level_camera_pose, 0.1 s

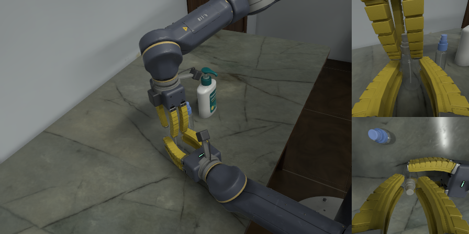R -69 546 580, 1 100 0, 52 0 -85, 27. L -71 592 582, -57 7 82, 82 0 57, 36. Camera 1410, -8 66 75, 99 12 0
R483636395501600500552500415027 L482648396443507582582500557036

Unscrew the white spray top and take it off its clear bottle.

R483638395500600500552500414026 L482648396443507582582500557003
